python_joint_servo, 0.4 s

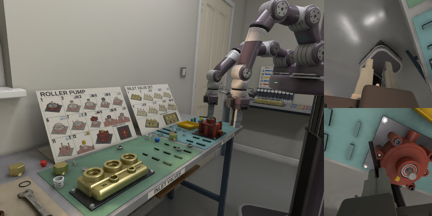R joints -40 73 9 50 -1 48 28, 476 152 125, 0 -2 -100, 21 -98 2, 5. L joints 31 28 46 89 2 17 -1, 363 368 151, 0 -1 -100, 52 -85 1, 19. Torso joints 894. Base. Camera 452 1260 378, 26 -94 -20, -96 -28 5
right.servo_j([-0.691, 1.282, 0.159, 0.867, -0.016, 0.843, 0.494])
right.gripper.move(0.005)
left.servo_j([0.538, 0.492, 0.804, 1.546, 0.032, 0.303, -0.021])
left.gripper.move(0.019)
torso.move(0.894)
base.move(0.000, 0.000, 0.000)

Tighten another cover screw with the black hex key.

right.servo_j([-0.644, 1.102, 0.270, 1.071, -0.004, 0.703, 0.617])
right.gripper.move(0.000)
